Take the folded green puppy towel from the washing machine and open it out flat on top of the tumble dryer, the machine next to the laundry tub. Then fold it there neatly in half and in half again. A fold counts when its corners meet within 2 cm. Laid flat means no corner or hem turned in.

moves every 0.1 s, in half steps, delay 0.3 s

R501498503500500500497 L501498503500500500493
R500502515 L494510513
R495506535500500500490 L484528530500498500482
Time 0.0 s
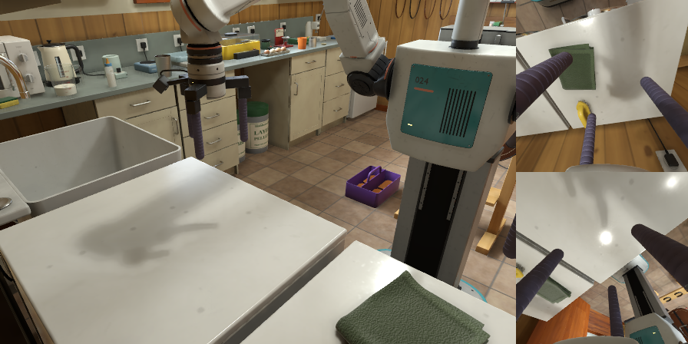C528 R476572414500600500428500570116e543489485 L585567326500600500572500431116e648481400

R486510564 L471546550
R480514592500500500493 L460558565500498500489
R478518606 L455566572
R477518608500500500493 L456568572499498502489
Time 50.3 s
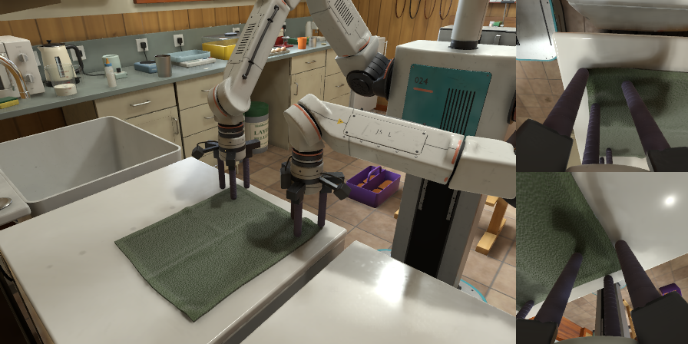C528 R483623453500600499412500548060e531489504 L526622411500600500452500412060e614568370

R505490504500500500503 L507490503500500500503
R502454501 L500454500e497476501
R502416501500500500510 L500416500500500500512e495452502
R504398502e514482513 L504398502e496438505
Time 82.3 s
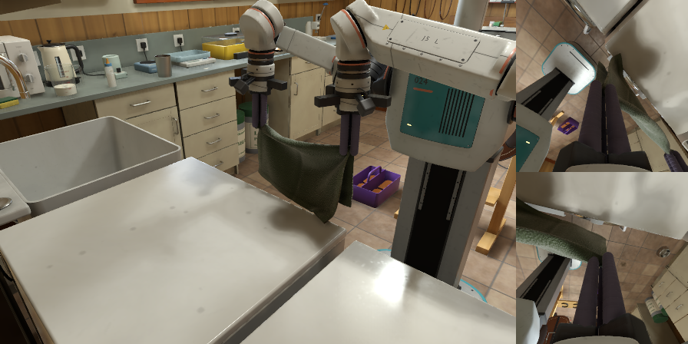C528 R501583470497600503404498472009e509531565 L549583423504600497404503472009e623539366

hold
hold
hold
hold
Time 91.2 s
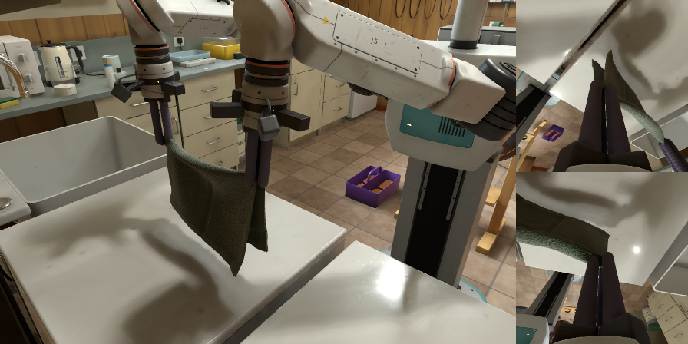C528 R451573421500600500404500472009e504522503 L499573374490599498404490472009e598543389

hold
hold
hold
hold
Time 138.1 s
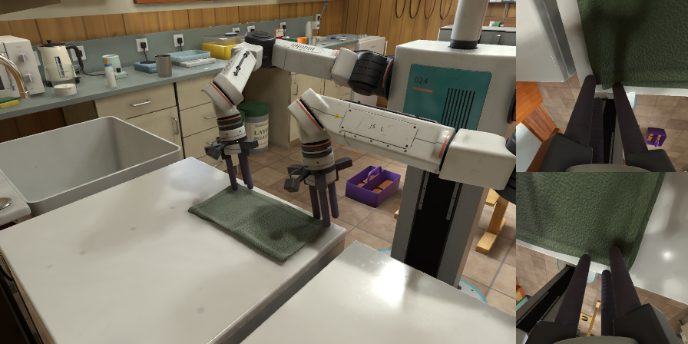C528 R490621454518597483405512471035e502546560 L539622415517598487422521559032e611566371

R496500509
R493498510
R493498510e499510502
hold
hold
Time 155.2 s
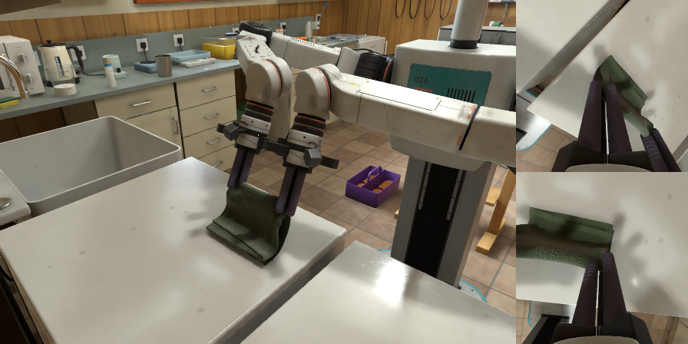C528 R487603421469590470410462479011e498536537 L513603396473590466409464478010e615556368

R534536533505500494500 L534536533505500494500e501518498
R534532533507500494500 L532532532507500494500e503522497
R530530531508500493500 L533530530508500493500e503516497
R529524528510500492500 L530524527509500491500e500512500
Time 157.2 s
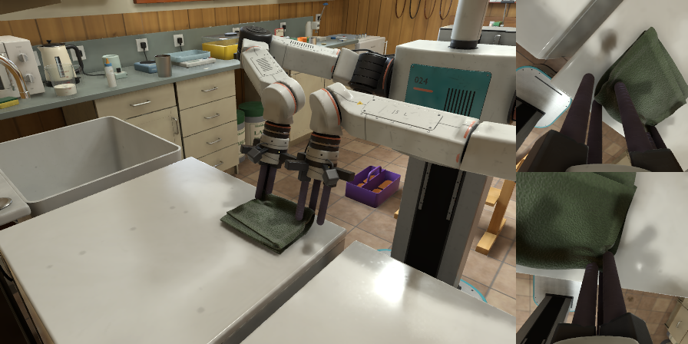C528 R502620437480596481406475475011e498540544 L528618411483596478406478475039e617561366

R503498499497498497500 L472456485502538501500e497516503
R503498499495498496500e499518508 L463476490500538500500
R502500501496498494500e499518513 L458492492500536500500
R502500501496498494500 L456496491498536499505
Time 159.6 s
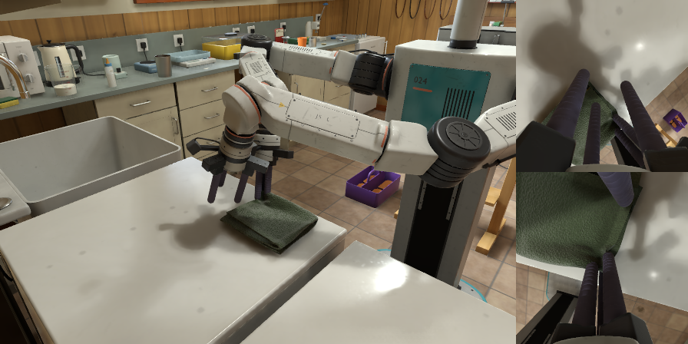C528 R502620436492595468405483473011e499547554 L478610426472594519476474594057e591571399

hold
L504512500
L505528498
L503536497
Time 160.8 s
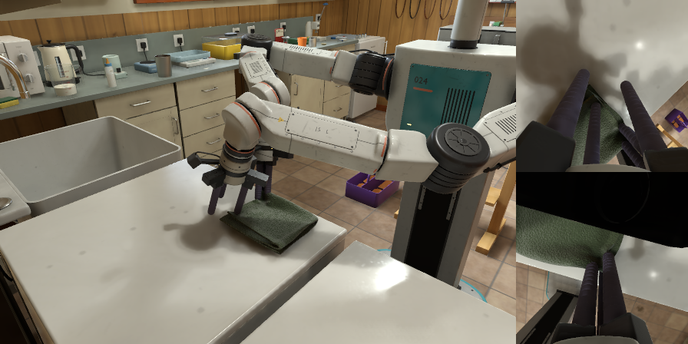C528 R502620436493595469405484473011e499547553 L477618425472594520476473593057e591574399

L492498488e491496520
L492498488e493498521
L495498491
L499498493
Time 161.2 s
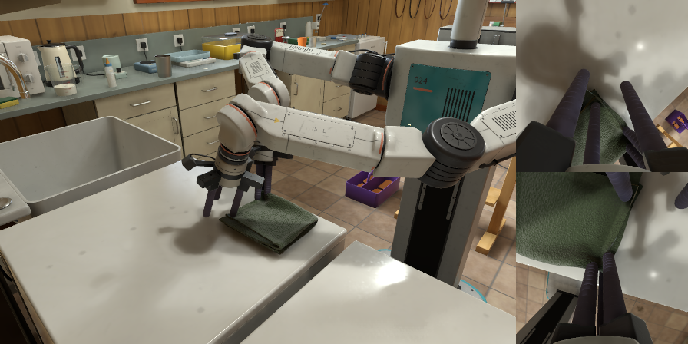C528 R502620436493595469405484473011e499547553 L475618422472594519476474593057e590572401

hold
hold
hold
R506496507500500500513
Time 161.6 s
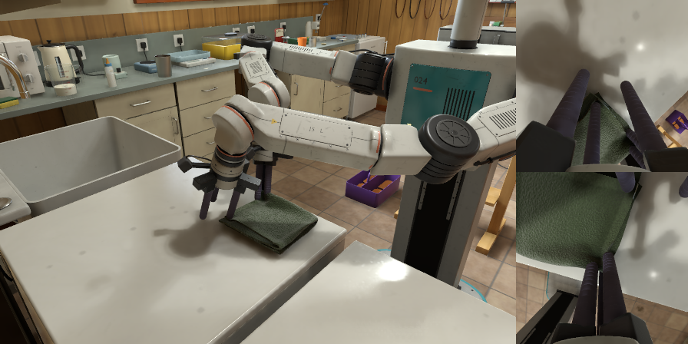C528 R502620436493595469405484473011e499547553 L473618420472594520476474593057e589571403

R509494513500500500529
R513494519
R513492519500500500527
R509486513
R507480510502500501508
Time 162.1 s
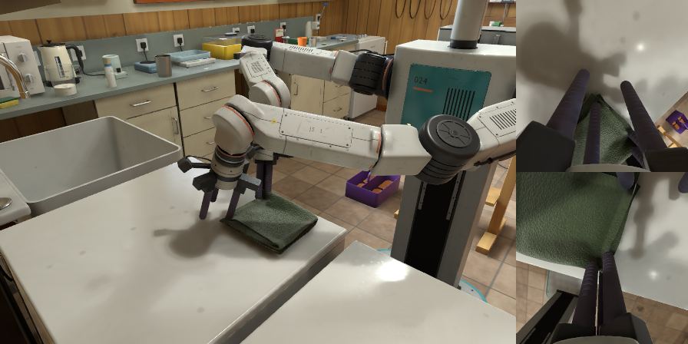C528 R502620438492595469405483473014e500547555 L473618420472594519476474593057e589571403

R502462516504496500500
R496448523506490501509
R486460527512480503500
R477478527520472505509
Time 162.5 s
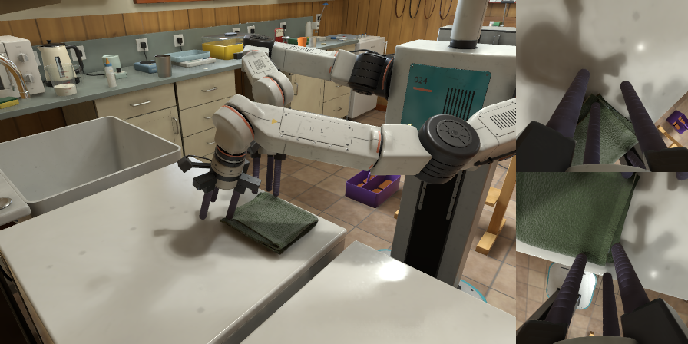C528 R504617441492595469405483473050e501547558 L473618420472594519476474594057e589571403

R471490524522470505500
R471494524520470505500
R478494519514478504500
R489494510507490503500
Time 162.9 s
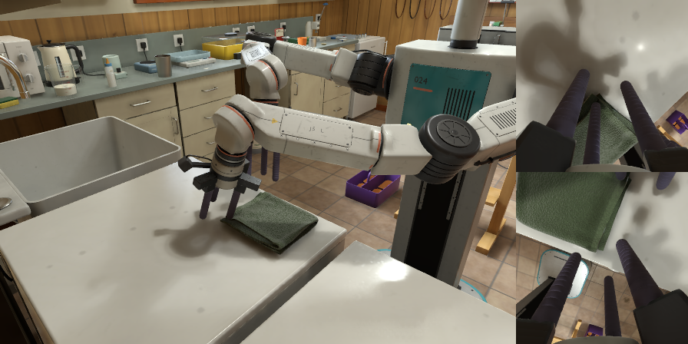C528 R501609447494597477411485458068e502545559 L473618420472594519476474594057e589571403

R498496504504496502500
R502498501502498501503
R503498499
hold
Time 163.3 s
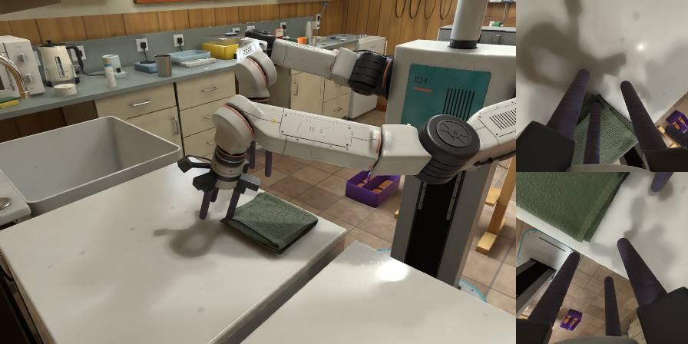C528 R495608451495599486419488442068e502543558 L473618420472594519476474594057e589571403

hold
hold
hold
hold
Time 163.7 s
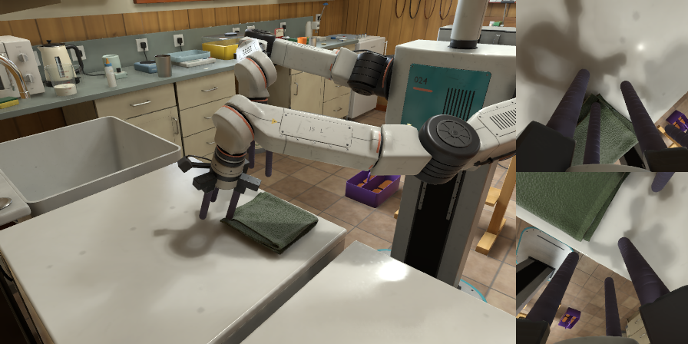C528 R495608451495599487420488442071e501543557 L473618420472594519476474594057e589571403

hold
R482498505498492499500 L504490502
R461498509495482498504e502524516 L504478500500500500505
R446498513491472496500 L504466495
R434498514492466494508 L507458490499500502517
R432496511492464494500 L513450482
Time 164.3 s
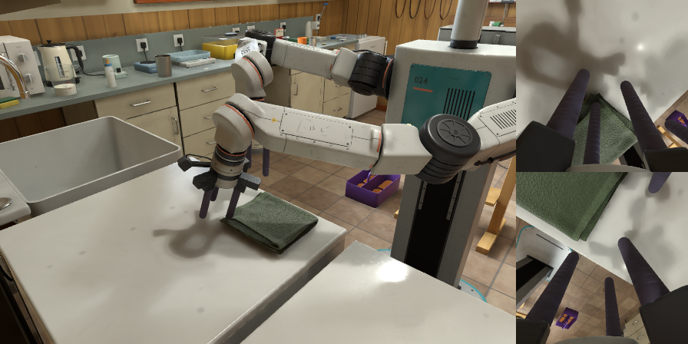C528 R492608451496599485422488438071e502544558 L473616420472594519476474593057e589571403

R432498509489464495500 L518444471500500500508
R435502504488466497500 L518450471
R438504496488466497504 L516460479
R443504485486464496500 L509478489
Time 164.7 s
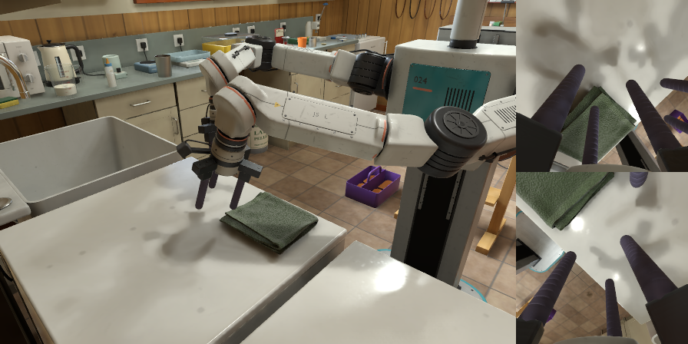C528 R477608454506598479440486421079e502548561 L474607417471594519476474594079e589567401

R448508479486464496500
R451510472486466498500 L504498502
R454510466486466498504e480516438
R458510461486466498500e478518427
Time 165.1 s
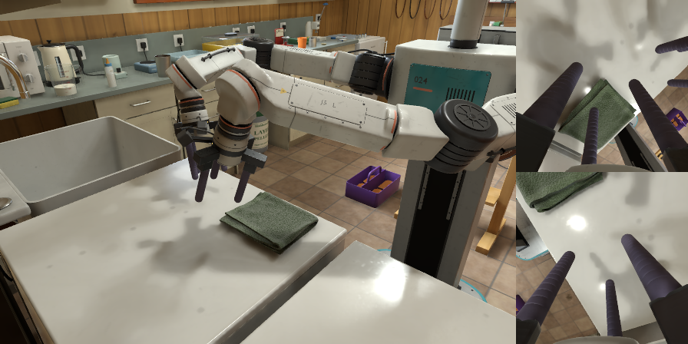C528 R463610452516595472463480409083e501549558 L476600413472594519476474594082e591562398

R460514462484468497500
R465510467486472498500
R474508475490478498500
R489502486
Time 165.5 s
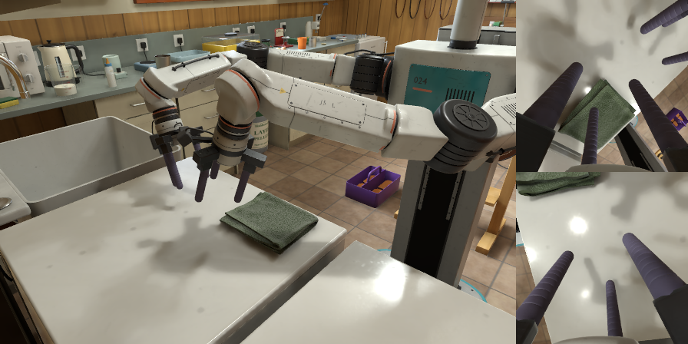C528 R452613444528591468487470405087e496552545 L476600413472594519476474594082e591562398

R499498497499498502500
hold
hold
hold
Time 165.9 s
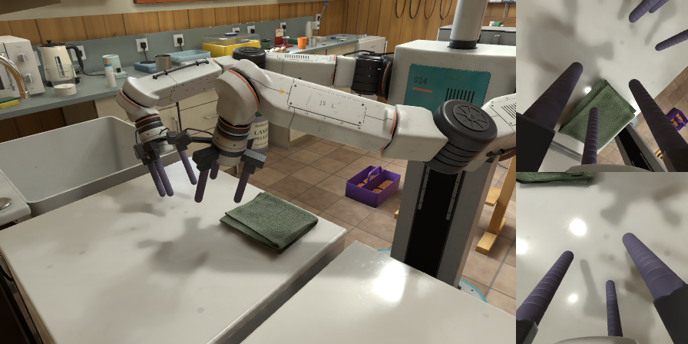C528 R447615440534588467499465406087e494554533 L476600413472594519476474594082e591562398

hold
R510496502502504501500
R519492506505508504503
R535488516510516507500
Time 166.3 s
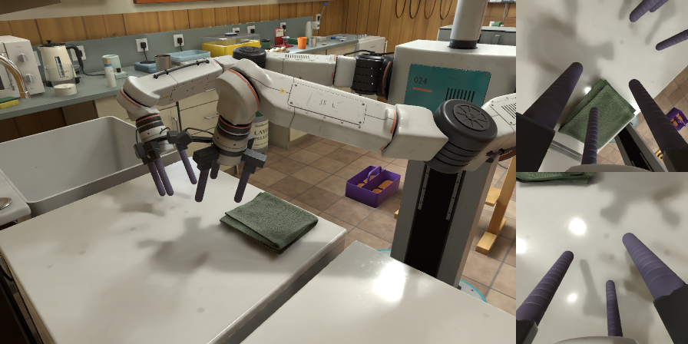C528 R447615440533588466499465406087e494554533 L476600413472594519476474594082e591562398

R547484521515524507504
R555484525518528508500
R558482526520530509500 L504498500500500500497
R561484525520532509500
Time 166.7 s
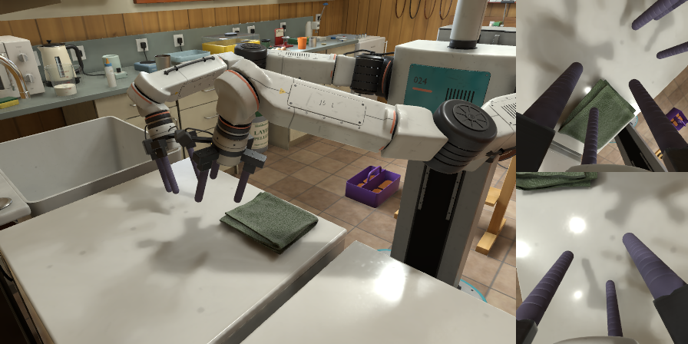C528 R452614442527591469491470405091e495552539 L476600413472594519476474594082e591562398

R562486523518530508500e509492528 L505500504500500500494
R563488522518530508500 L505502509
R564492518517532510503 L505506513500498500493
R567496513516532509500 L506510516
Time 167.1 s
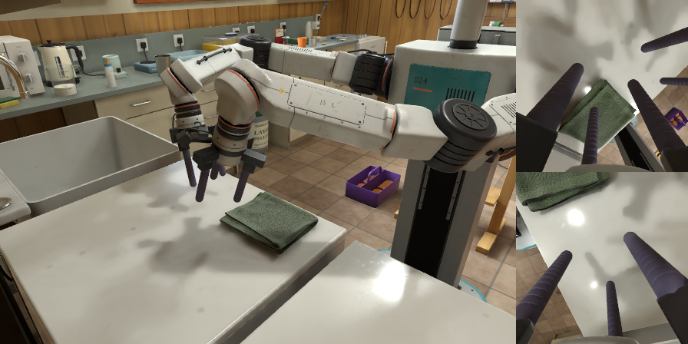C528 R465610448514596477470482406091e498547550 L476600413472594519476474594076e590562398

R568500511516532509500 L506512520499500502492
R570504510515534511500 L506514527
R570508505513532510500 L506520531
R554520502509524509500e495494482 L510528535
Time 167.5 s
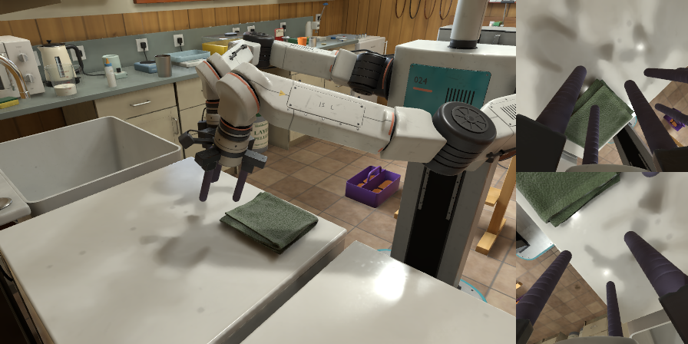C528 R479609451502599487449490415094e500545555 L476603416472594519475474593064e591564398

R534534502506516505500 L513532539
R516532503 L511526529e500526504
R506518501 L508514517502500501497
L507504508
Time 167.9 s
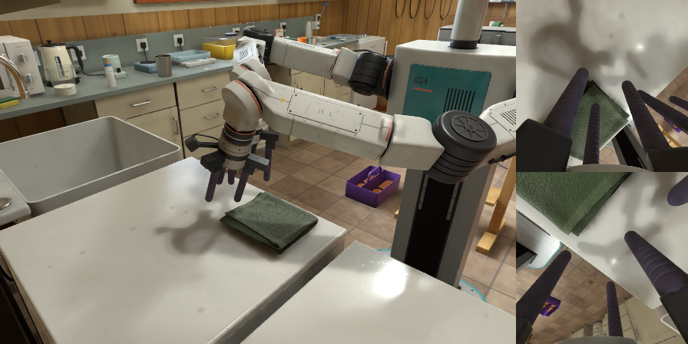C528 R492613452492600496432492427094e500542553 L478608424472594518476474594061e591568397

hold
hold
R502498501
hold
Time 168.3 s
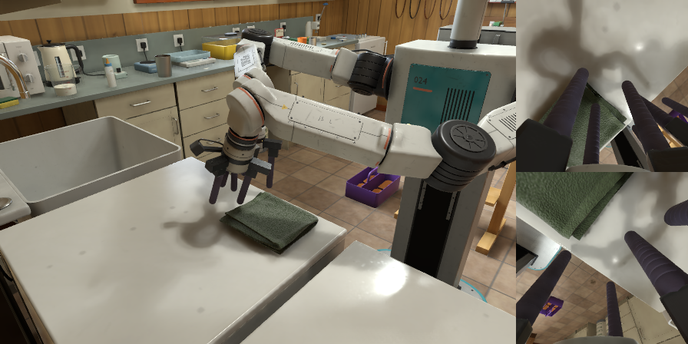C528 R493617453492600497431493428094e500542552 L479612427471594519476474593061e592572397

hold
hold
R504508500 L504508502
R504518500 L504520502
R503524499 L504526502
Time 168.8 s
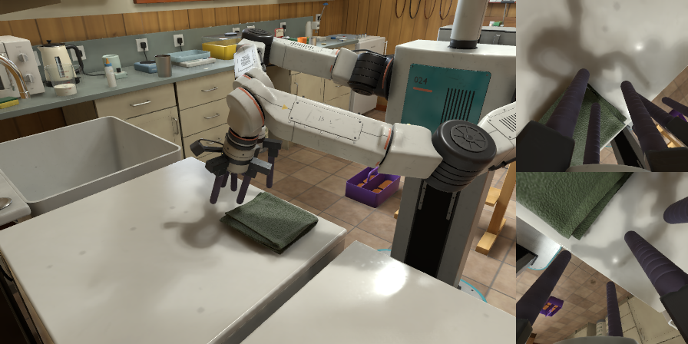C528 R493617453492600497431493428094e500543552 L479612427471594519476474593058e592572396

R502520501 L504522502
R502510501 L505514502
L504502500
L498498495
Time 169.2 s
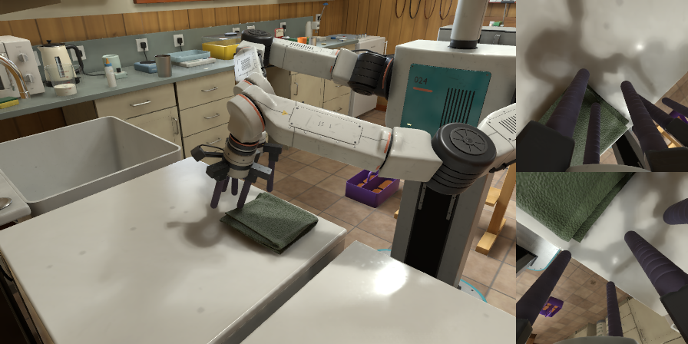C528 R493621452492600497431493428094e499543551 L479616427471594519476474593058e592573396

L493498490
L492498490
L492498488e489502519
L494500489e490502517
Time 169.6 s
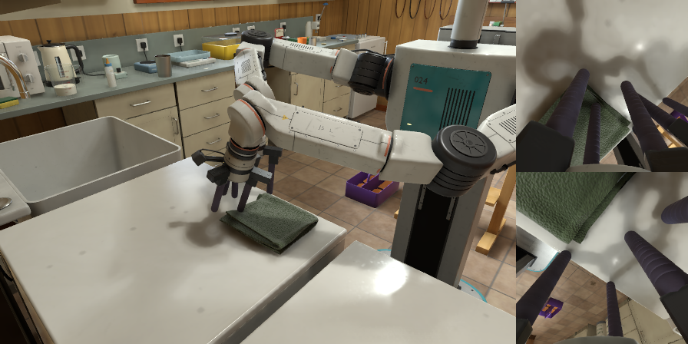C528 R493622453492600497431492428094e499544552 L479617427471594519476474593058e592574396

L493500490
L492498490
L492498488
L492498488
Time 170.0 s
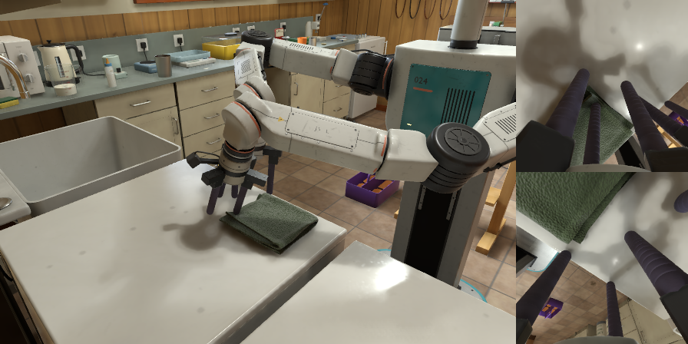C528 R493622452492600497431492428094e499544552 L476618425472594519476473593058e591574399

L492498488
L493498490
L493498490
hold
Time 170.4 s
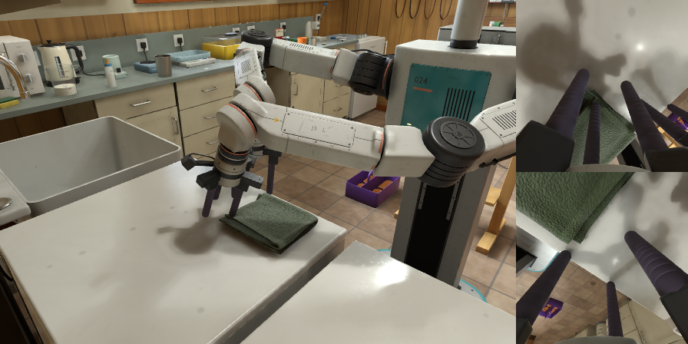C528 R493623452492600497431492428094e499544552 L474618422472594519476473593058e590572402

L501498498
hold
hold
hold
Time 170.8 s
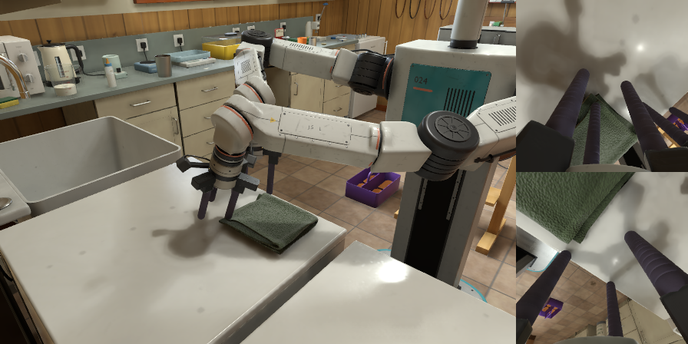C528 R493623452492600497431492428094e499544552 L472617420472594519476473593058e588570404

L503494499
L501488498500500500505
L501478498
L502470496500500500510
L503470497
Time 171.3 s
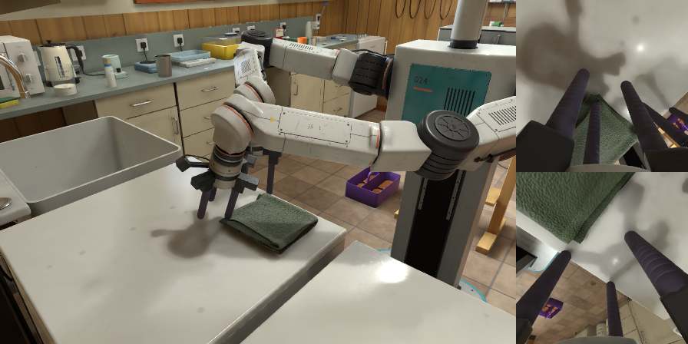C528 R493623452492600497431492428094e499544552 L472617420472594519476474593058e588569404

L504472502
L504482502
L504492500
L504498500
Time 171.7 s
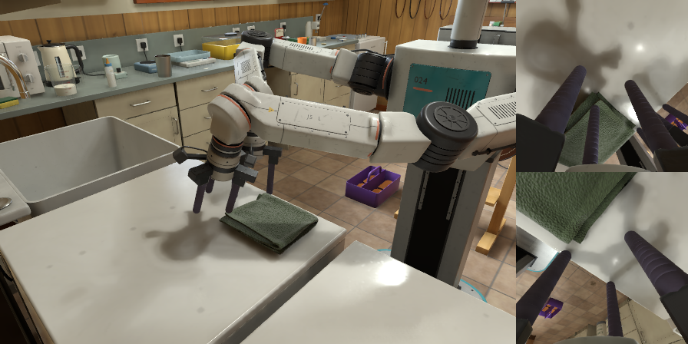C528 R493623452492600497431492428094e499544552 L471611419472594519476473593070e587566405

hold
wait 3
L505498502
hold
hold
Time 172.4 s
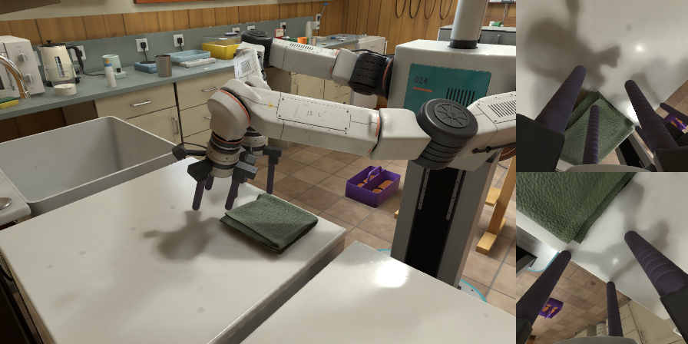C528 R493623452492600497431492428094e499544552 L471610419472594519476474593070e587564406

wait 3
R502494501 L514498508499500502497e501514492
R501488503 L522500519499500502492e512528479
R501484503 L529502524
R499480502 L530502527500500500496
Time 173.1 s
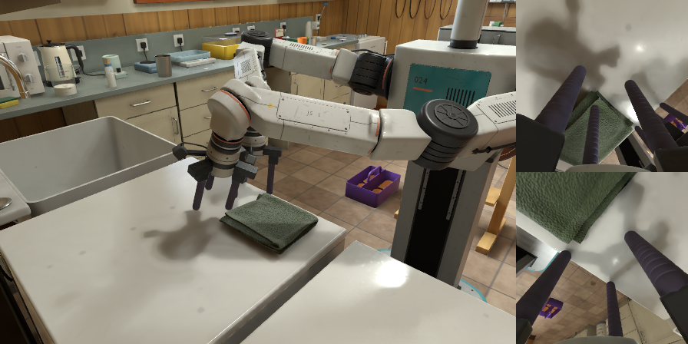C528 R493623452492600497431492428094e499544552 L471610420472594519476474593070e587564405

R499480502 L528502526
R501484503 L525502522
R501490503 L516502514
hold
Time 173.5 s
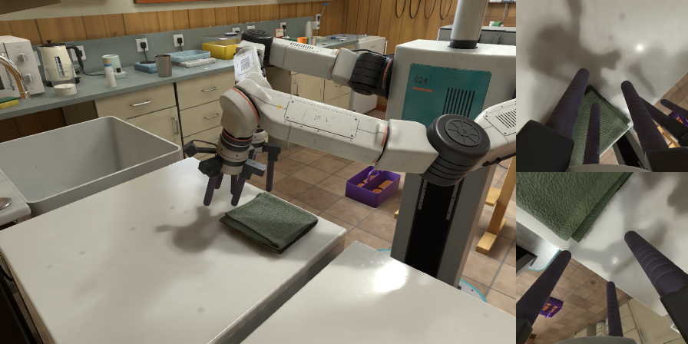C528 R492620453492600497431493428094e500543552 L476611425471594519476474593058e591570399

hold
hold
hold
hold
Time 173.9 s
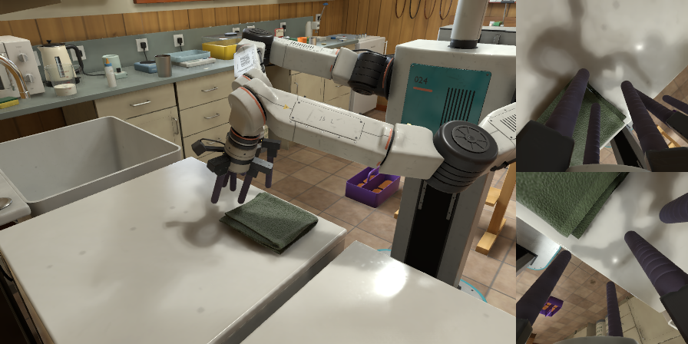C528 R492618453492600497431493428094e500543553 L479612428471594519476474593058e592572396

L503496499
hold
L503496499
hold
hold
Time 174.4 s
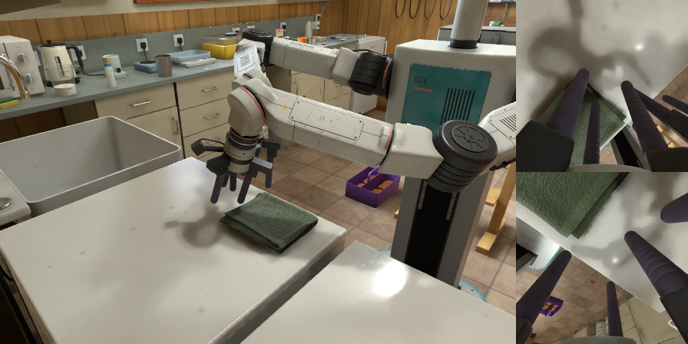C528 R492618453492600497431493428094e500542553 L479611428471594519476474593058e592572396

hold
R503504499 L501504498
R503510499 L497510497
R502514501 L496518494
R502516501 L495520491
R504514502 L496516494e491510516
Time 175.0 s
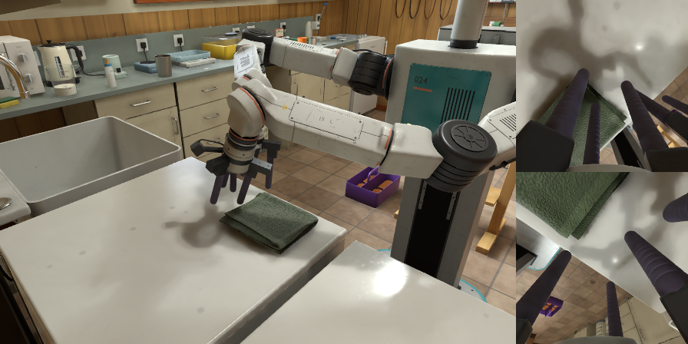C528 R492619453492600497431493428094e500543552 L479612427471594519476474593058e592572396

R504510502 L498512495500500500500
R502504501 L501506498
L503500499
R502500501 L500500496
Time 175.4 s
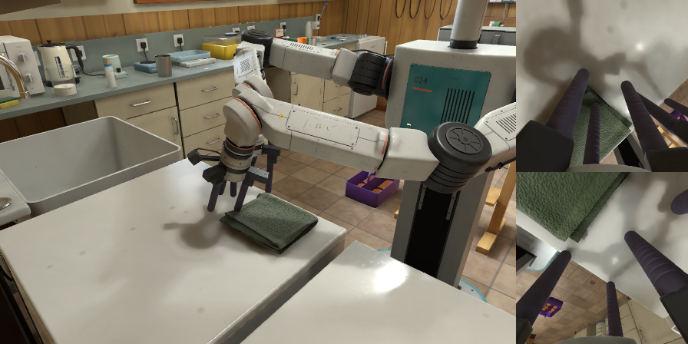C528 R492622453492600497431493428094e500544552 L477617426472594519476474593058e591573398

L497500492
L494498493
L493498490
L493498490
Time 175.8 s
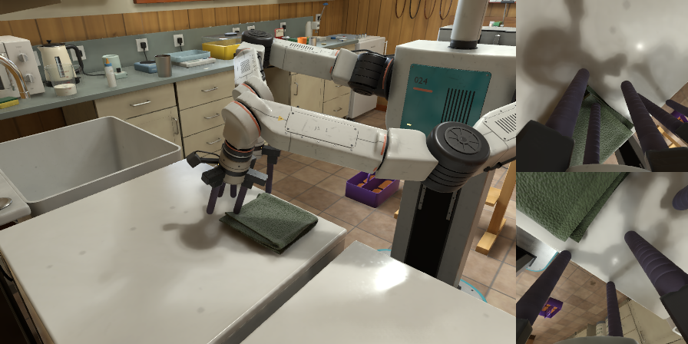C528 R492623453492600497431492428094e500544552 L476617425472594519476474593058e591573399

L495498491
hold
hold
hold
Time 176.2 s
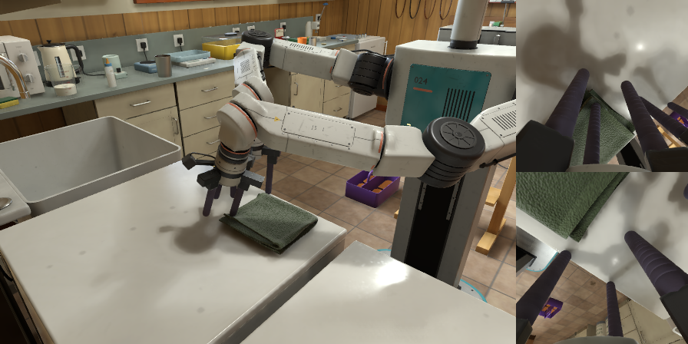C528 R492623453492600497431492428094e500544552 L474617423472594519476474593058e590572401

L500498496
L497498492
L494498493
L495498491
L495498491
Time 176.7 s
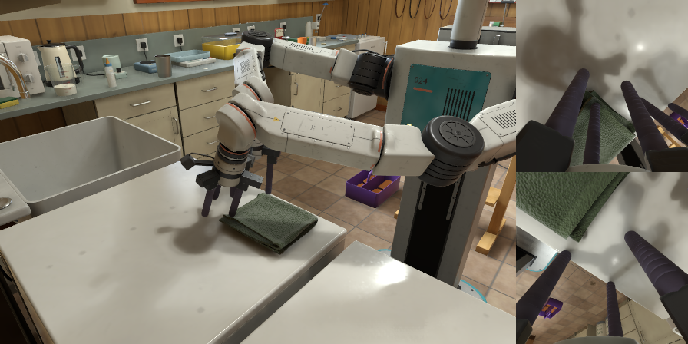C528 R492623453492600497431492428094e500544552 L474617422472594519476474593058e589571402

L497498492
L500498496
hold
hold
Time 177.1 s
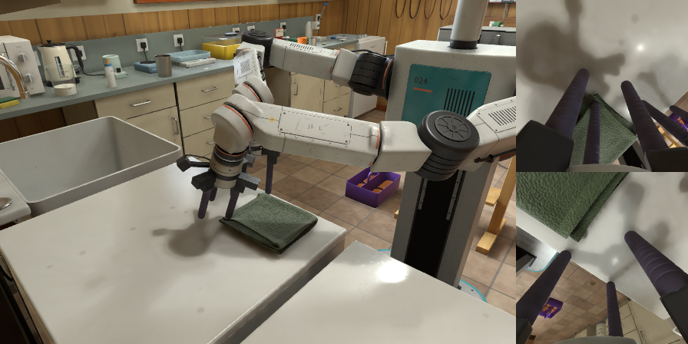C528 R492623453492600497431492428094e500544552 L472617421472594519476474593058e588569404

R502496501
R501492503
R498482504
R493468506
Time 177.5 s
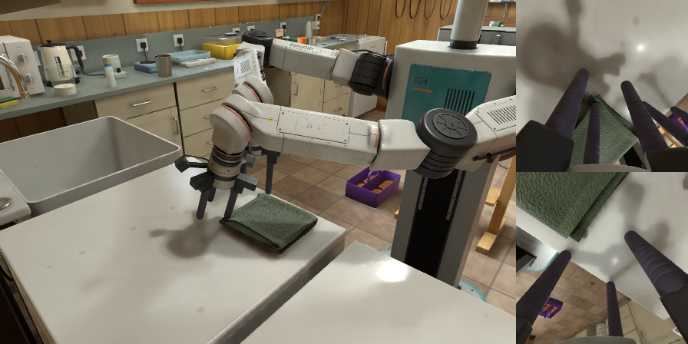C528 R492623453492600497431492428094e500544552 L472617420472594519476474593058e588569405

R479458512
R468454516e504500511
R475466513e501504507
R484480506
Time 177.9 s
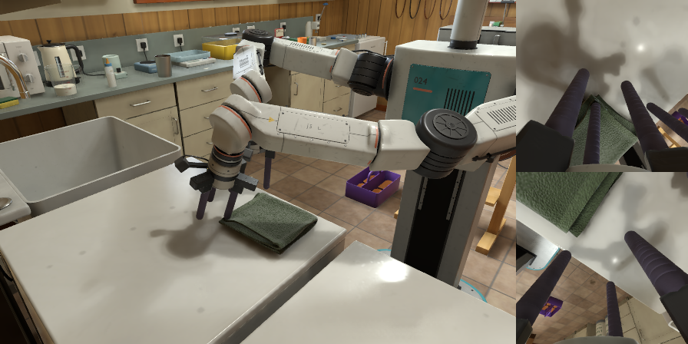C528 R490618454492600497431492428094e500543553 L471617420472594519476474593058e588569405

R490490502500498500500 L503496499
R487492501496494498500 L503492499
R468492499492482494500 L504488502
R448490499487472490497 L504482502500500500508
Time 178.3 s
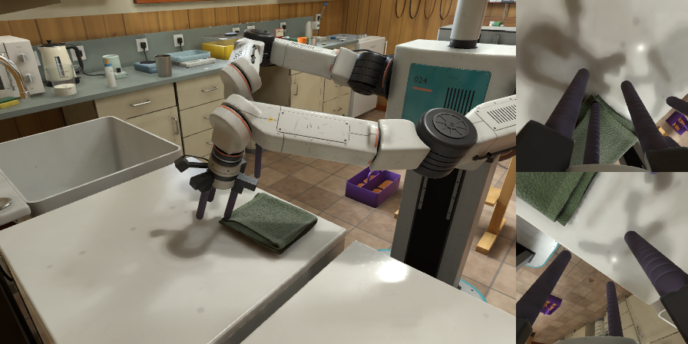C528 R484612457492600497431493428094e501543556 L471617420472594519476474593058e588569405

R442490498486468487500 L505470498
R441490495485468489500 L511460494500500500519e499490502
R446492489485468489500 L517452486
R449494481484468491500 L522450479500500500504
